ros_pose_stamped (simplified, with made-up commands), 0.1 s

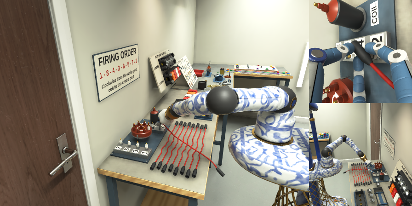R 609 -111 83, 54 -58 -61, -42 44 -79, 17, tips 0 -19 146, 15 8 148, -13 3 146. Base. Camera 272 894 623, 32 -87 -37, -94 -34 -3
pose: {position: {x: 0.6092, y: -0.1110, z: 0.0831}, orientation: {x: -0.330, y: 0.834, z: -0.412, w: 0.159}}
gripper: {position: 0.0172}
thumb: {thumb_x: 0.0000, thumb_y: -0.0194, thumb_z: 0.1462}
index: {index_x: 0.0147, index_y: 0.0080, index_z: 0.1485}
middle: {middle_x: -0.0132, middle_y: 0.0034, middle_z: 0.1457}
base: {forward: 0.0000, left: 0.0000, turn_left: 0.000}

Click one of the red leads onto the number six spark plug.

pose: {position: {x: 0.6094, y: -0.1102, z: 0.0776}, orientation: {x: -0.318, y: 0.806, z: -0.464, w: 0.183}}
gripper: {position: 0.0005}
thumb: {thumb_x: 0.0000, thumb_y: -0.0186, thumb_z: 0.1467}
index: {index_x: 0.0035, index_y: 0.0068, index_z: 0.1449}
middle: {middle_x: -0.0015, middle_y: 0.0009, middle_z: 0.1411}
